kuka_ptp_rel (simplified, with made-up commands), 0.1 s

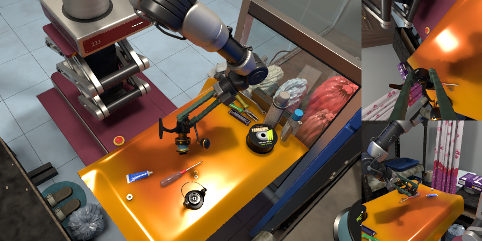R joints 0 79 40 80 110 -95 91, 509 50 138, -24 -73 -64, 28 58 -77, 41. Torso joints 26. Camera 898 -342 909, -42 40 -82, 64 77 4

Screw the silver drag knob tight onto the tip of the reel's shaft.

PTP_REL {A1 -0.22, A2 -0.22, A3 -0.26, A4 0.04, A5 0.10, A6 0.89, A7 3.68}
GRIP(31.8)
